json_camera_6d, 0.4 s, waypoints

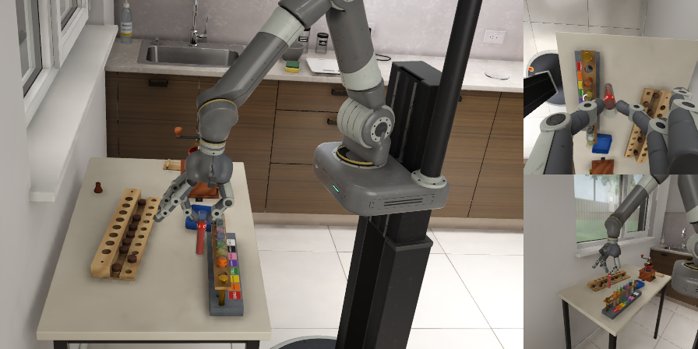R -146 97 1582, -16 88 44, -98 -11 -15, 17, tips 0 -22 175, 30 106 172, 0 18 177, -30 98 175. Base. Camera 1059, 9 -89 -45
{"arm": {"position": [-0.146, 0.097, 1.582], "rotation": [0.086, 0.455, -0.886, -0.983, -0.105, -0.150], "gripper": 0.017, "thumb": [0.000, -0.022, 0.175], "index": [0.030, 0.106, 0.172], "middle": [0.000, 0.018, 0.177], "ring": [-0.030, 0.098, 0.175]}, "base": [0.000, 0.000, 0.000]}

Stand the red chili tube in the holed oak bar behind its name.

{"arm": {"position": [-0.088, 0.139, 1.563], "rotation": [0.101, 0.456, -0.884, -0.983, -0.093, -0.160], "gripper": 0.001, "thumb": [0.000, -0.018, 0.174], "index": [0.030, 0.109, 0.170], "middle": [0.000, 0.013, 0.175], "ring": [-0.030, 0.098, 0.175]}, "base": [0.000, 0.000, 0.000]}
